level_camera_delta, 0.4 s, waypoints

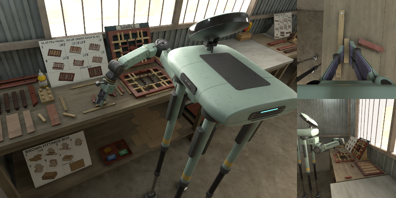R -205 830 948, -35 91 -24, -57 0 82, 13. Base. Camera 861, 7 63 77, 99 -11 0

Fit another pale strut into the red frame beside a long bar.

R501475502500499500487 B500500500
